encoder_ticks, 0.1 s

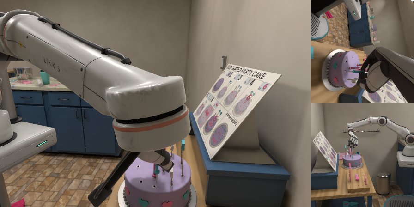R joints 14 55 53 -86 -132 56, 708 34 1039, 28 55 -79, -82 56 10, 0, tips 24 52 154, 26 78 157, 9 62 100, -14 58 89, -31 56 80. Torso joints 571. Camera 827 -350 1306, -32 91 -28, 94 33 2
2203,2671,2649,1065,548,2689,0,24,52,154,26,78,157,9,62,100,-14,58,89,-31,56,80,571

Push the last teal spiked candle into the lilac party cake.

2204,2666,2657,1054,555,2681,0,25,54,154,26,76,157,9,62,100,-15,58,89,-30,56,80,571
